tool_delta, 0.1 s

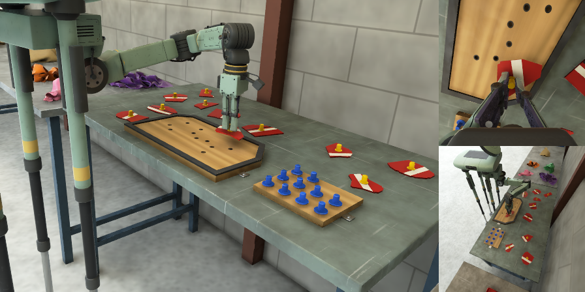R 56 358 1072, 0 100 0, 45 0 89, 11. Base. Camera 446, 2 37 93, 100 -6 0

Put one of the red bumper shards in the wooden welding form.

R471493502500499519489 B500500500
